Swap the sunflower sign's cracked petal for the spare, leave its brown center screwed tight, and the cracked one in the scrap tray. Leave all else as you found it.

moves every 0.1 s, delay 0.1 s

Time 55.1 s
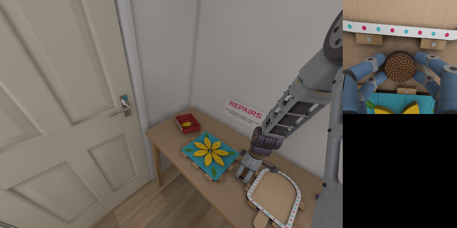C537 R588652334500600500431500428046t518469646i518531646m482530646r482469646e577500305 E515537

R500498500i500496500m500500501r500499500
R500487500t500512497i500482495m500481495r500518495
R498477502t500524491i500465486m500462484r500536486
R492476508500497500500t500530487i500459480m500456477r500543480
R483482516500492500500t500525490i500466485m500463482r500537484
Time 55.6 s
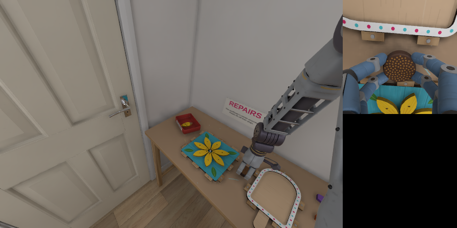C537 R587645335500600500431500427037t519473646i518526645m482526646r482472646e575496302 E515537

R471490528500486500500t499521492i500470488m500468486r500532487
R461497538500482500500t499518494i500474490m500471489r500528490
R455501543500480500500t499517495i500476492m500473490r500526491
R454500543501480500500t499516495i500477492m500475491r500524492
R457500541501481500500t499515495i500478492
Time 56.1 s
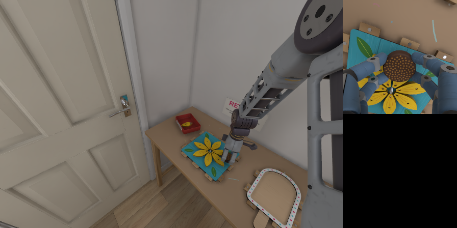C537 R568642353501600500456500410037t519473646i518526645m482526646r482473646e562496306 E515537

R463501536500483501500i500479494m500476492r500523493
R475506524500489501500t499515496i500480494m500477492r500522493
R488510511501494500500
R496507504t499514496
hold
